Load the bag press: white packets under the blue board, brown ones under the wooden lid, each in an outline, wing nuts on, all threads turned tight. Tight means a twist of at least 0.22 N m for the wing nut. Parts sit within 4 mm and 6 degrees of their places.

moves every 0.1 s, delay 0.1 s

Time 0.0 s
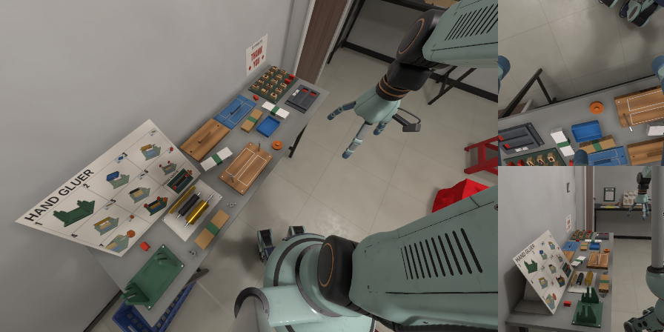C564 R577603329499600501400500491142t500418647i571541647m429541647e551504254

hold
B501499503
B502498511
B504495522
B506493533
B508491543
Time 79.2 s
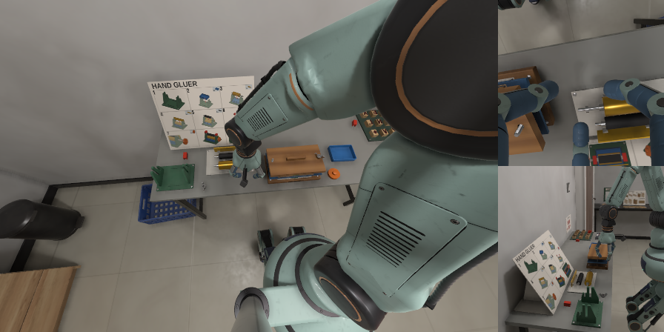C564 R494642314501600501416501554051t500467646i529517647m471517646e532512274

R433502493499481501500
R435506498500482501500
R439514502500484501500
R454531503500486501500
R472545502500488501500
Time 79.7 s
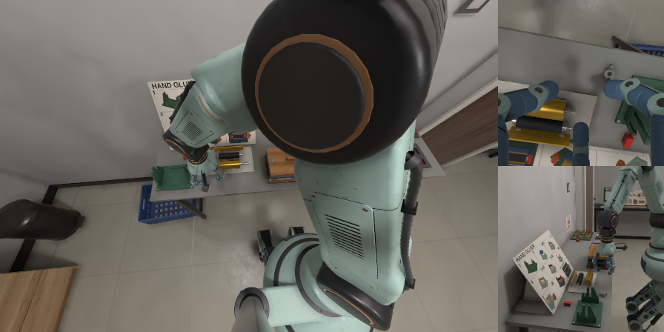C564 R459645311501600500403501522051t500467646i529517647m471517646e512522279

R487543501500491501500
R496532501500495501500
R500518500
hold
R501500500500500501500
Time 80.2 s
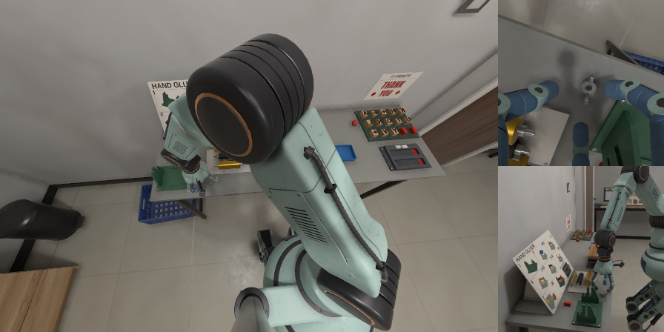C564 R451664311501600500400501509051t500467646i529517647m471517646e500534285

R500500501
hold
R499502500500498500500t500505501i495497500m505497500
R496508498500485500500t500511501i489494500m510494500
R493515497500474500500t500511500i489494500m510494500
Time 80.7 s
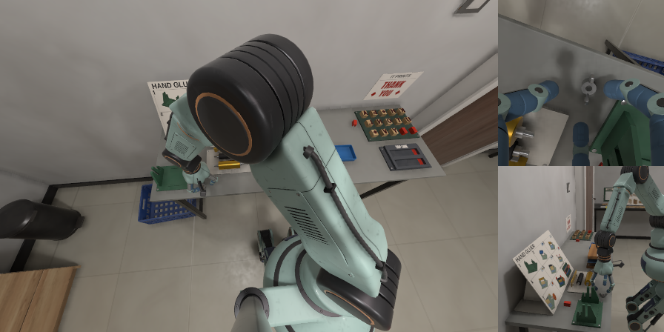C564 R451664311500600500400500507050t500467646i529517647m471516646e500534285

R494519498500479500500t500513500i489493500m510494500
R496517499500489500500t500512500i490494500m511494500
R499513499t500503499i496497498m503498499
R500509499500499500500t500507497i491495496m509495496
Rt500506497i493495496
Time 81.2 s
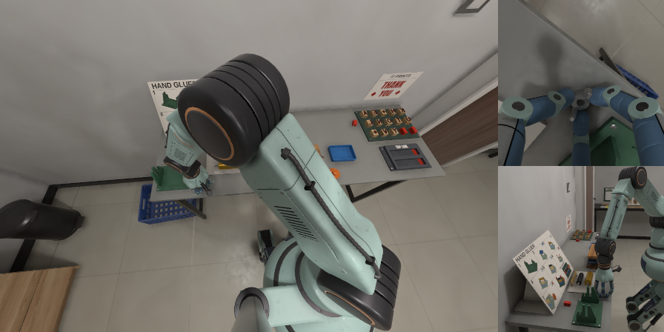C564 R448672310500600500402500478017t500484647i514509647m485509647e495540287

Rt500508497m507495497
Ri494495497m507495497
Rt500508496i493495496m508494496
Rt500508497m508493496
hold
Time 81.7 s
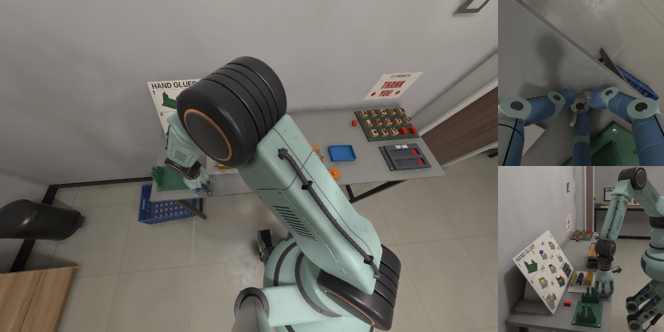C564 R448673310500600500402500478014t500484646i512507645m487508646e494540287

hold
R500491500
R500479500
R501464500
R504453501t500509496i493495497m507492496
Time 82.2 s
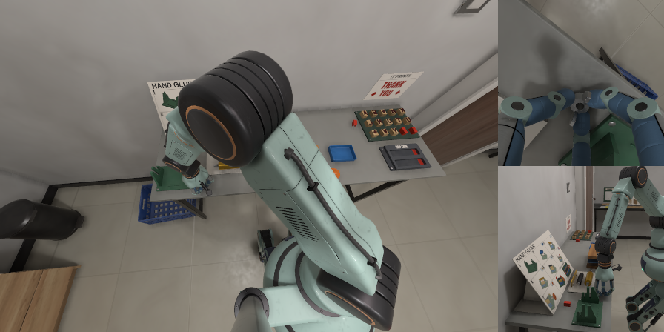C564 R449669310500600500402500478014t500484646i512507645m487508646e497537286

R514448504
R526451508
R539463512500501499500
R550476515
R556488516i495494497m507492495
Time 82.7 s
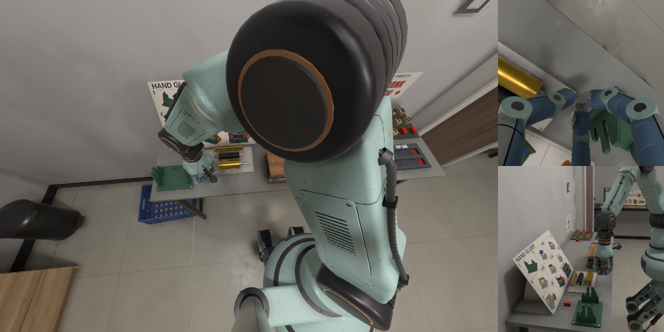C564 R459644313500600501402500478014t500484646i512507646m486508646e513522279

R558497517
R559500518500501500500
R558500517
R558500516500501499500
R559501517
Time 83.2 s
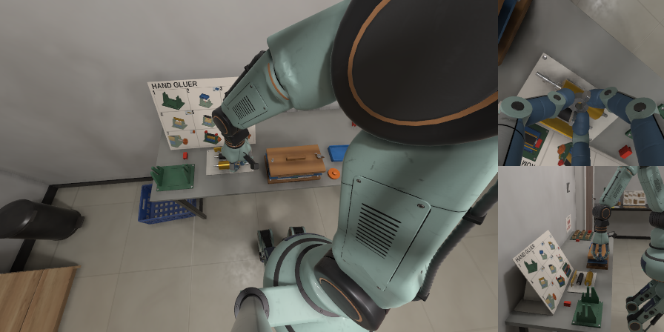C564 R491641323499600500402499480014t500484646i512507646m487508646e531514278

R555501516
R550500515
R540500512
R528501508
R515501505
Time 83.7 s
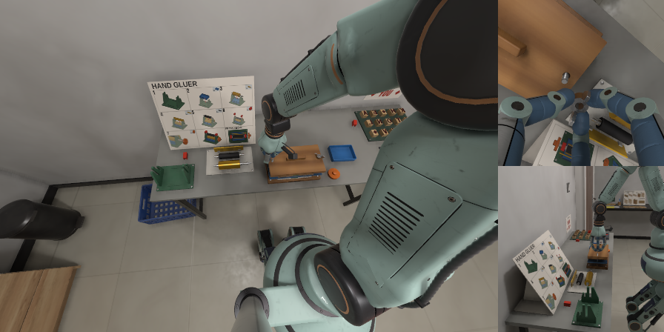C564 R519641331499600500402499480014t500484646i512507646m487508646e541512278

hold
Ri495495497m506491496
hold
R500501500
R499508499
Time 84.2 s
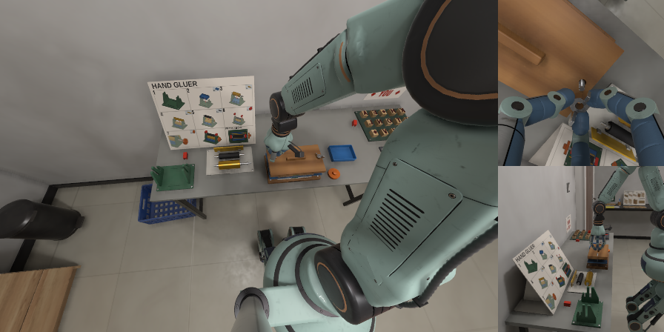C564 R523641332500600501402500480014t500484647i512507646m486507646e542512278

R498514499
R498513500
R499510500
R500508500i496495497m506491495
R500507500
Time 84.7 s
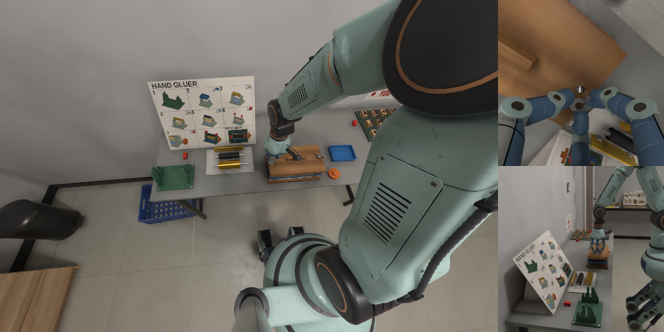C564 R523647332500600501402500480014t500484647i512507646m486507646e541515282

hold
Ri498496499
hold
hold
R500497500
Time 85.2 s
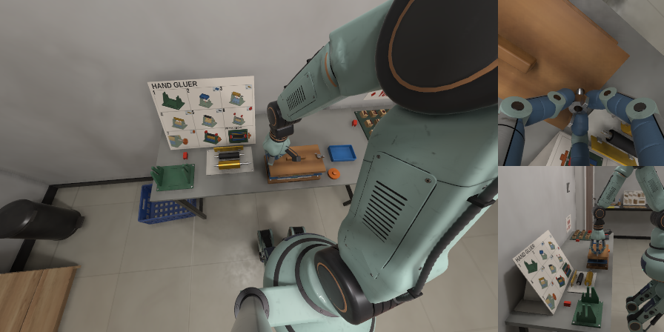C564 R523648332500600501402500480014t500484646i511506645m486507646e540515283

R500490500
R500485500
R500484500
R500491500
R500497500t499510495i499495498m507492495
